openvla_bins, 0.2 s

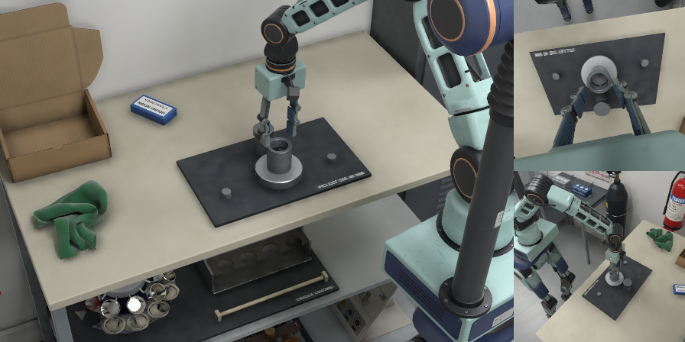R 49 -88 1932, -1 74 67, -84 36 -41, 58. Base. Camera 1353, 0 -75 -67

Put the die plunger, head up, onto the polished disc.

117 107 143 128 128 128 146 128 128 128
